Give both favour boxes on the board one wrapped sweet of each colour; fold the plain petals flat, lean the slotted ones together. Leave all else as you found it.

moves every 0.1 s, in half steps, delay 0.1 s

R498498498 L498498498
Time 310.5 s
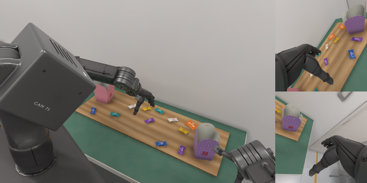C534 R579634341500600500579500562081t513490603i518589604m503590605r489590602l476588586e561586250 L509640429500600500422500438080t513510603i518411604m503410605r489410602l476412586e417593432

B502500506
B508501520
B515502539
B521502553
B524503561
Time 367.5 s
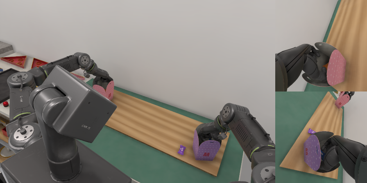C534 R577659399524597490433524570014t515521591i514557592m505538554r491535548l482534544e576605315 L457655494500600508407503464024t513486590i513434592m505463557r492465550l482466546e386616428

R500450498t499495500i499505500m500499503r500499502l500499502 L525426472502506500500t499503500i499498500m500500504l500501503
R500438498t499497500m500500505r501498503l500499503 L550422449504512501500m500500504r500500502l501501502
R500432498t500499500m500500505r500499505e489470508 L572440422506520501500t501501500e513474506
R502430500m500500505 L586462408506526503500t501501500r500500502l501500501e519478506
R505432503500506502500r500500503l500500501 L593482401506530501500m500500501l500500501e523484509
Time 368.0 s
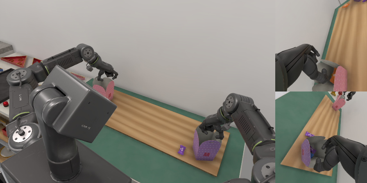C534 R577647399524597490433524570021t514517591i514562592m505537559r492534552l482533547e575602315 L466641486501599510404503472029t513489591i513432592m505463562r492465553l482468549e387613429

R510436511501514504500m500499503l500500501 L597494400506532501500e532486512
R517448520503520506500r500500502l501500501 L597502400508534501500r500500501l500500501
R522464529503522508500m500500501l501500501 L597508398508534501500
R527484537505522507500l500500501 L597512398508532499500r500501501
R530504540505522507500l500500501 L597516398508532499500
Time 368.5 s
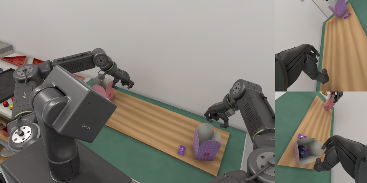C534 R580636404519598489440520578020t514517591i514562592m505536562r492534555l482533548e573597319 L487641465502599516400503496030t513490591i513432592m505463562r492465555l482468550e393609431

R530520540505524507500l500500501 L595518400508532499500e561490516
R529530538505524507500l500500501 L595520400508532499500e569488515
R527536535505524505500 L595522400508532497500e577490514
R524538531507522505500 L595522400508532497500e583498513
R522542529507522505500l501500501 L596526402508532497500e588500510
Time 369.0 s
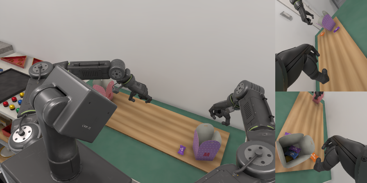C534 R586641412512599489454515588020t514517591i514562592m505537562r491534555l482533549e571600327 L508645444507597522402503519030t513490591i513432592m505463562r492466555l482468550e407607434

R522542529507524505500 L596528402506532497500e592500506
R520544528507524505500 L594530404506532497500
R520546526507524505500 L594530404507532495500
R517546524507522505500 L594532406507532495500
R517548522507522505500 L594536406507532495500
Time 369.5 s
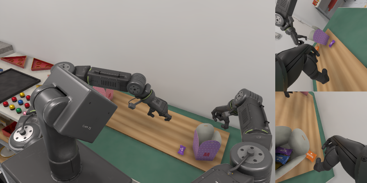C534 R591652420505600493471508595020t514517591i514562592m505537562r491534555l482533550e570608332 L531652421515596524411503545030t513490591i513432592m505463562r492466555l482468550e431608435

R515548520509522505500 L593540409507532495500e606522480
R512550516509524505500 L589544415507532493500e601526474
R508544511506518503500 L575544431505526493500e585528474
R505536505504514501500 L556542452503518495500
R500522502 L531528476
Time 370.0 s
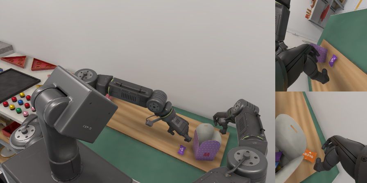C534 R594662423501600497485503599020t514517591i514562592m505537562r491534555l482533550e570613334 L549661405523594525422503562030t513490591i513432592m505463562r492466555l482468550e451613430

L513514490502504498500
L502502498
hold
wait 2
L496498501
R494496501 L494498503
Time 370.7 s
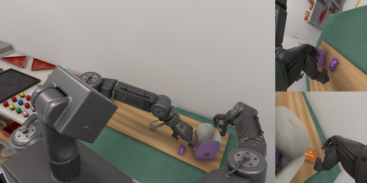C534 R594664424501600497487503599020t514517591i514562592m505537562r491534555l482533550e571614333 L551663403524594525423503564030t513490591i513432592m505463562r492466555l482468550e453614429

hold
hold
hold
hold
R492520497501494496500t499495500i499505500e500508502 L500522500t500495500i500505500
R485542496503488492500t498492500i499508499e504516497 L503544504500502500500
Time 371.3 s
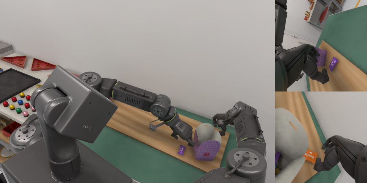C534 R594664424501600498487503599020t514517591i514562592m505537562r491534555l482533550e570614334 L551663404524594525423503564030t513490591i513432592m505463562r492466555l482468550e453614429

R481562494503484490500e504520497 L505564505i501505500
R483564494501486490500t500496500e502526498 L507566507t501497500i501503500
R487554496i500501500 L505554505i500502500
R491538495 L503538504500500498500t500500499i500502499
R494520497 L500520500t500498499i501505498m500500498r500500499l500499499
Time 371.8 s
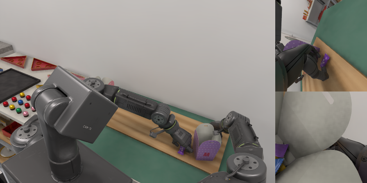C534 R592676423507600499478503598032t513509591i513570591m505537562r491534555l482533550e571617332 L553676405524594524424503564021t514484591i514438592m505463562r492466555l482468550e454621429

Lt500499500i500501500m499500500r500500501l500499500
Lt500498500i500502500m500500499r499500500
Lt500500501i499498501m500500501r500500501l500500501
hold
R498504500 Lt500498500i500502501
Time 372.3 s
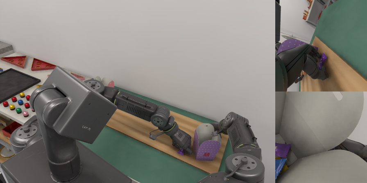C534 R591677423506600497478504597032t513509591i513570591m505537562r491534555l482533550e571619333 L553677405525594524424504565018t514483591i514440591m505463562r491466556l482467550e454623429

R498494500 L498500500t501495500i501505500
R500482500 L498504500
R500466500 Lt501496500i501505500
R498450498 L498504498t500501500i500501500
R498442498 Lt500498499i500503498m500500499r500500499l500500499
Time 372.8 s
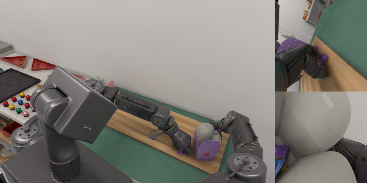C534 R591674423507600498478503597032t513509591i513570591m505537562r491534555l482533550e571617332 L553677406525594524424504564014t514480591i515443592m505463562r492466556l482467550e454623429

R500440498502500500500 Lt501495498i501506497m500500497r500500497l501500498
R498440498 L498504498t501494498
R498440498e494468503 Lt501494499i501507498m500500497l501500498
R495442497e494470503 Lt501494499m500500497r500500498l501500498
R495442495 L497500496r500500498
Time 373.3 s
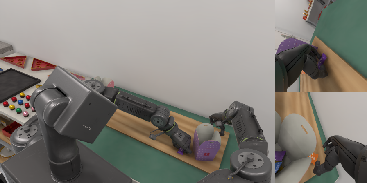C534 R591661423507600499478502598032t513509591i513570591m505537562r491534555l482533550e572612331 L553678406525594524424503564012t514478590i515445591m505463559r492466553l483467548e454623429

R493442493500500502500 L495490495m500500497r500500498l500500498
R493442491 L491470491
R490442487 L484436486t501496498i501505498m500500498r500500498l500500498
R488444485 L475402481t500498499i500503499m500500498r500500498e479446507
R485444482 L471382482498500502500t500499500r500499498l500499499e476436505
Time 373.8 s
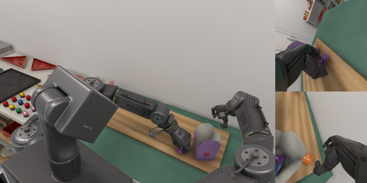C534 R590649421506600499478502598032t513509591i513570591m505537562r491534555l482533550e571606329 L551671404525594524424504564010t514477590i515445591m505463555r492466550l482467545e453620429

R483446480500500502500 L470374484497500505500m500499500e480432501
R482450474 L470374490491500509500t500499499i501504498e484442498
R480458472 L473378494489500512500t500498499i501505498r499499499l500499499e487450496
R482474474 L475400497489500510500t500497499m500500499e493464495
R485492480 L480428499491500507500t500496498i501506497e494476497
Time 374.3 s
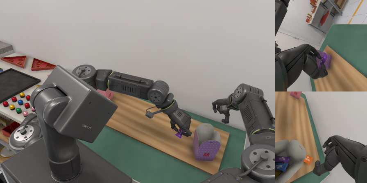C534 R587638417506600500478501598032t513509591i513570591m505537562r491534555l482533550e572600324 L545645401520596520423503564011t514477590i515445592m505462555r492465549l482465544e449607430

R488502487 L488460500495500505500i501507497m500500498r500499499l500500499
L494482501t500498499i501505498
Lt499500500i501503499m500500501
R498498498 Lr500500501l500500501
Lm500501502
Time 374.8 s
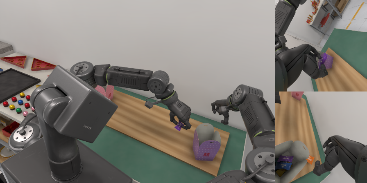C534 R585638415505600500478502598032t513509591i513570591m505537562r491534555l482533550e573599321 L543638401517597517423502564011t514477590i515445592m505462554r492464547l482465543e448603429

Lt500498499i500504498r500501502l501501502
Lt501497499i500503499m500500501
Lt501498500i500501501m500500508r500502507l501502506
Lt501496501i500503502r500501506
Li500503501m500500506
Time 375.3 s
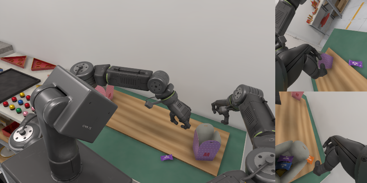C534 R585638415505600500478502598032t513509591i513570591m505537562r491534555l482533550e573599321 L543638401517597517423502564006t514475590i515449591m505463559r492466552l482467547e448603429

Lt500496500i500505500
Lt500497500i501505500
Lt500497500i501505500
Lt500497500i501505500
Lt500496500 B500499501
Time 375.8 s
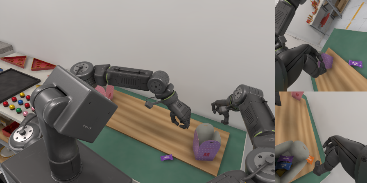C534 R585638415505600500478502598032t513509591i513570591m505537562r491534555l482533550e573599321 L543638401517597517423502564000t515470590i516456592m505463562r492466555l482467550e448603429

Lt500496500 B500491507
Lt500496500 B500500500
Lt500495500
Lt500499499i500502498
Lt501496497i501505496m500500498r500500498l500500498
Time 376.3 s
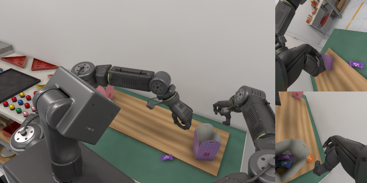C534 R586638414505600500478501598032t513509591i513570591m505537562r491534555l482533550e573599320 L544638401517597517423502564000t514466591i516457592m505463562r492466555l482467550e448603429

Lt501496497m500500497
Lr500500497l501500498
Li500504498m500500497l501500498
Lm500500497r500500498
Lt501497498r500500498l500500498
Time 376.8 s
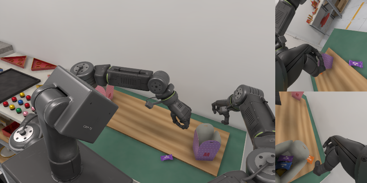C534 R586638415505600500478501597032t513509591i513570591m505537562r491534555l482533550e573599321 L544638401517597517423502564000t515466590i517458591m505463559r492466552l483467548e448603429

Lm500500497r500500498l500500498
Li501503498r500500498
Lm500500498r500499498l500499498
Lt500497498m500499498
hold
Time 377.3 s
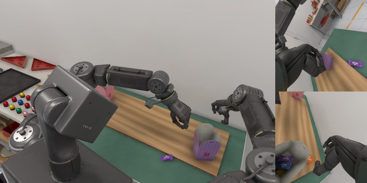C534 R585638415505600500478502597032t513509591i513570591m505537562r491534555l482533550e573599321 L543638401517597517423502564000t515467590i517458591m505463554r492466549l482467544e448603429

Lr500499499l500499499
Lt500499499i499500499 B500498502
Lm500501502r500499500l500500501 B501488509
Lr500500501 B502473521
Lm500501502r500500502 B503459533
Lm500500502l500500501 B504449540
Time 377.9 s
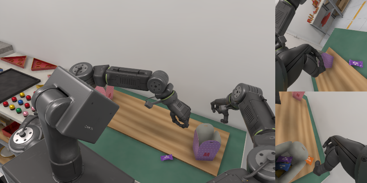C534 R585638417506600499475502597032t513509591i513570591m505537562r491534555l482533550e577599321 L544638402517597517422503562000t514467589i516457591m505463555r492465549l482466545e449603426

B505444544
B505445543
B504451539
Li500502500 B503462530
B502477519
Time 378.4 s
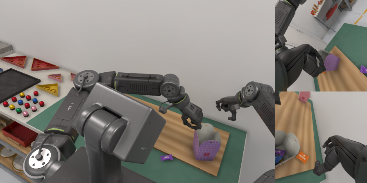C534 R594639421505600501461501592032t513509591i513570591m505537562r491534555l482533550e598599326 L555638400514597520413502550000t514467589i516457591m505463557r492465550l482466546e456603411

hold
Li501502499
hold
hold
hold
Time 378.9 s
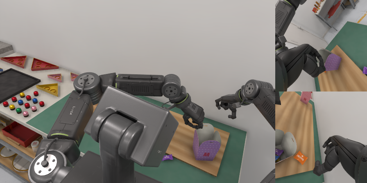C534 R594638423506600501458502591032t513509591i513570591m505537562r491534555l482533550e602599328 L555638401514597520412503547000t514467589i517458591m505463557r492465550l482466546e457603408

hold
hold
hold
Li500502499
hold
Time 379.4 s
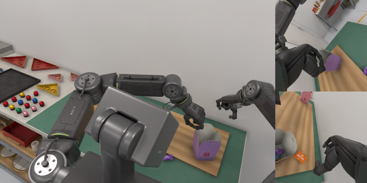C534 R595638422505600501458502591032t513509591i513570591m505537562r491534555l482533550e602599328 L556638400513597520412503547000t514467589i517458591m505463557r492465550l482466546e457603408

Lt501498500
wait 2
R500500500 L494496497500494500500t500501500i500499500m500500501r500501501l501500501
R504502501498502502500 L489494493498484500500t499509501i498490501m500501503r500501503l500500501
R508504503499502504500 L481490491496472501500t499515500i498482500m500500505r500501504l500500503
R511506505497502506500 L474488487496462501500t499515501i497482500m500500504r500501504
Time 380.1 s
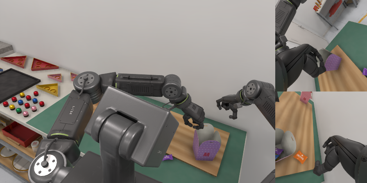C534 R595639423504600500459502591032t513509591i513570591m505537562r491534555l482533550e602599328 L555638400512597520409503542000t514471591i516453592m505464559r492466552l482466546e456602408

R513510506497504506500 L470488486496456499500i498489500r500500502
R513512506497504508500 L468490486496454499500t500504500i499496500r500500501l501501502
R513512506497504508500 L468492484494454499500
R513514504497504508500 L466494486494454499500e478462487
R511516505497504506500 L468496486494454499500e482462486
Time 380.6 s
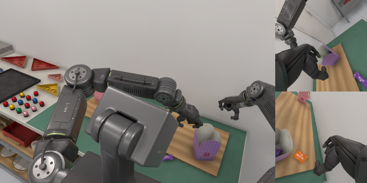C534 R598641424498600498461501592032t513509591i513570591m505537562r491534555l482533550e601602331 L549636397506598520401504510019t514483591i514439592m505463562r492466555l482467550e450595406

R509518505497504506500 L466500486494454499500
R507518505497504506500 L468504484494454499500
R506518503497504508500 L468506486496454499500
R506518503497504508500 L468510488496454499500
R504518501497504508500 L470514488495454497500
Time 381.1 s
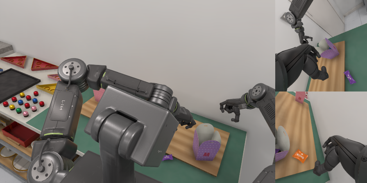C534 R600645425492600495463502593032t513509591i513570591m505537562r491534555l482533550e600605334 L542637395501598517403505476019t514483591i514439592m505463562r492466555l483467550e447588403

R504520501497504506500 L472518490495454497500
R502520502497504506500 L474520489495454497500e511486490
R500520500497504508500 L477522491495454497500
R500520500497504508500 L479524493497454496500e520480487
R500520498497504508500 L481526494497454496500e527466478
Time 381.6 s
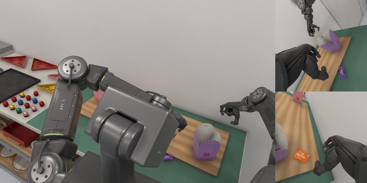C534 R601650426486599493466502594032t513509591i513570591m505537562r491534555l482533550e599609336 L537641393498599514417506444019t514483591i514439592m505463562r492466555l483467550e448585402

R498520500497502506500 L481528494497454496500e534450467
R498522498497502508500 L483530494497454496500e541444458
R496520499497504508500 L485530496497454496500e545452460
R496520499497504508500 L488530498499454496500e551460459
R494520497497504506500 L488530498499452494500e551470463
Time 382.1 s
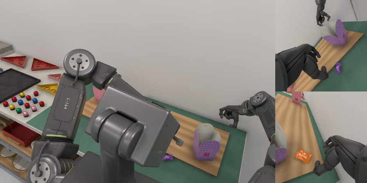C534 R601654426480597491468502595032t513509591i513570591m505537562r491534555l482533550e599612337 L533648392497599511441507419019t514483591i514439592m505463562r492466555l483467550e455575395

R494520497497504506500 L490530499499452494500e553484473
R494520497497504508500 L490532499499454494500e550498483
R494520497497504508500 L492532499499454496500e553498477
R494522497497504508500 L492532499501454496500e556496470
R494520497497504508500 L494532499501454496500e556496470
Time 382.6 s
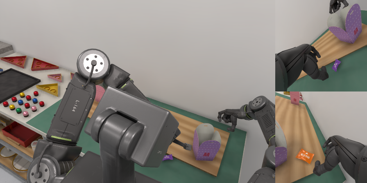C534 R600659426473596489471502596032t513509591i513570591m505537562r491534555l482533550e599615338 L531655392498600509473508404019t514483591i514439592m505463562r492466555l483467550e465571389

R491518495497504508500 L494530499501454496500e557502474
R489520495497504508500 L496532501501454494500e553514487
R489520495499502506500 L496536503501454494500e544536508
R492518497499502504500 L496534503501460496500e533548522
R492516497499502504500 L496530501502468498500e528540516
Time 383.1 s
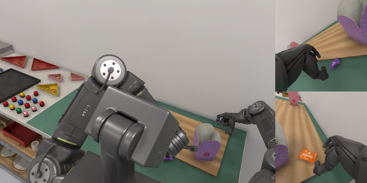C534 R599664425467594489473502596032t513509591i513570591m505537562r491534555l482533550e599618338 L531662392498600510508510401019t514483591i514439592m505463562r492466555l483467550e477573384

L496518501502480498500
hold
L496502499
hold
hold
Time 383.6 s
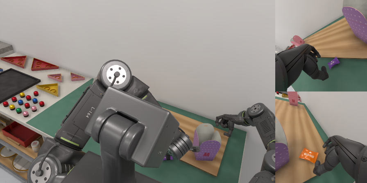C534 R598666425466593488474503596032t513509591i513570591m505537562r491534555l482533550e599620338 L531665393498599510520510403019t514483591i514439592m505463562r492466555l483467550e480578386

R483518494502498500500 L503520504
R470536490502496498500 L507542507e522538515
R460552487 L511560509500502502500e529554520
R462554487500496500500 L511564509e527556521
R466546490 L507554507e522548515
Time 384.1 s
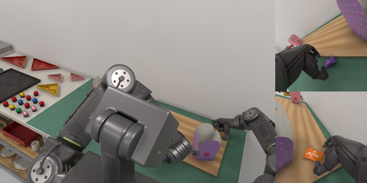C534 R594672424467594488472502596032t513509591i513570591m505537562r491534555l482533550e601621336 L532673394497599510519510402019t514483591i514439592m505463562r492466555l483467550e483582388

R477530491 L505538503e515534510
R485516494 L500520502e507520507
hold
hold
L498498498
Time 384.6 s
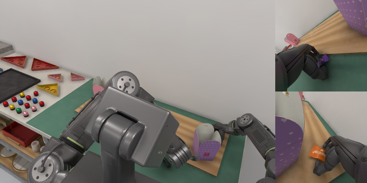C534 R590678423466593488471502596032t513509591i513570591m505537562r491534555l482533550e602624334 L533679395497599510519511402019t514483591i514439592m505463562r492466555l483467550e486589390

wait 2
Ri500500501
Rt501505500i501495501 L498500500t501495500i501505500
R498504498 L498504500
L498506500i500505500
R498506498t500504500i500495500 Lt500497500i500505500
R497506496i500495500 L498504498t500502500i500501500
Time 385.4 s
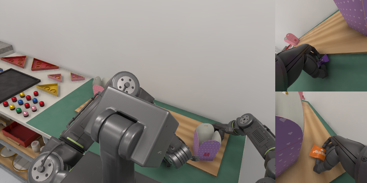C534 R590678423466593488471502596026t514514591i513567591m505537562r491534555l482533550e602624335 L533680395497599510519511402013t514479591i514443592m505463562r492466555l483467550e487589390

Lt500500499i501503498m500500499r500500499l500500499
Rt500499500i500498500 Lt500499499i501504498m500500497r500500497l500500498
Rt500502499i501496499m500500498r500500498l500500498 Lt500497499i501505498
R497506496497500505500m500500497 Lm500500497l500500498
R499506496494500515500i501495500r500500497 Lm500500497r500500498l500500498
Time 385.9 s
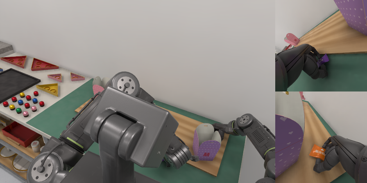C534 R590678423466593488471502596024t514515590i514567590m505537561r491534555l482533549e602624335 L533680395497599510519511402012t514478590i515444591m505463559r492466553l482467548e487590390

R500506498491500525500i500496500m500500497l500500498 L496494501r500500498
R500506498490500532500t500502500m500500497r500500498 L495480505m500500497r500500498l500500498
R500502498492500527500r500500498l501500498 L483456521500498500500
R504494497 L464432545502496500500m500500498r499499498l500499498e447442497
R510478501499498504500t500503500i500496500m500500497r500500498l500501498 L447420568502494502500e435416483
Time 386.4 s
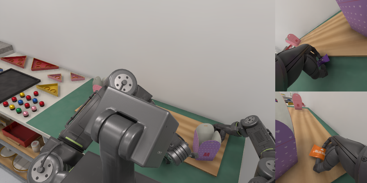C534 R590678423450585483471501596024t514515590i514566591m505537557r492534551l483533546e597629339 L531674398497599511520511403012t515478590i515444591m505463555r492466550l482467545e482585391

R521458503501494494500 L432420582502492502500e428412475
R525440507504492487500r500501498 L427426589502492502500e422434488
R527432506506490483500t499502500i500498500r500501499 L422436593502492502500i500505499r500499499l500499499e414458504
R525430505508488483500m500500501r500501500 L420442598502492502500e411476512
R522428501509486481500m500500502l500500501 L421448600505492503500e415486514
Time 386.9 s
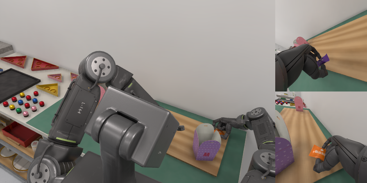C534 R595668425456588483466501594024t514515591i513565591m505537554r492534549l482534545e594625343 L518660415496599511524512404011t515478590i514444591m505463555r491465549l482466544e468572388

R518428496509486481500r500500501 L421450602505492503500e419492513
R511426490509488481500 L421454602505492503500e421500515
R504426483509488481500 L419456602504492501500e420510519
R493428477510486483500 L419458602504492501500
R482432470512486482500e537450449 L417460602505492503500
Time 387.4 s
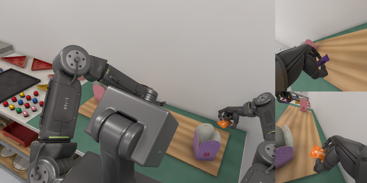C534 R599651423472595486456500590024t513515591i513565591m505537556r492534550l482534546e596614340 L499649440494599513530515406011t515478590i514444592m505463555r491465548l482465544e445571392

R471438464512486482500e538452440 L417464602505492503500
R462448457512486482500e538456438 L419466602505492503500
R455458454512486484500t501503499e534466437 L419468604505492503500e454530518
R449466452514486484500i500497499 L419470606505492503500e451548529
R445476453514486484500t501504499i500496499r500501499l501500499 L418474606505492503500e452560533
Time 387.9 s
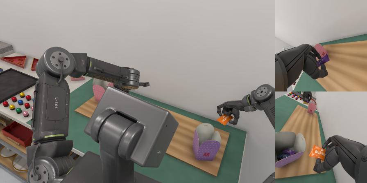C534 R592641415487599493447499585024t513515590i513565591m505537556r492534550l482534546e605604326 L481641463490598515535517408011t515478590i514444592m505463555r491465548l482465544e433576395

R441484451514486484500m500500499 L416478606504492501500e458564534
R439490452512486486500r500501498 L416480606504492501500e474558530
R439496452512484486500m500501498l500500499 L416486606505492503500e486560530
R441504453514484486500 L418494606505492503500e500566532
R448510459513486488500t500504499 L426506593505492503500e508564531
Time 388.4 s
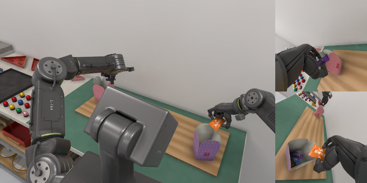C534 R581639407498600502439497579024t514515590i513564591m505537555r492535549l482534544e609601316 L465638484488598515540519410011t515478590i514444592m505463555r491465548l482465544e427586400

R457514467509490491500 L441520573e510558527
R471512478505494495500 L464524545e511542521
R486508488 Le506526511
hold
Rt500502500i500498500m500499501r500500501 L502500498
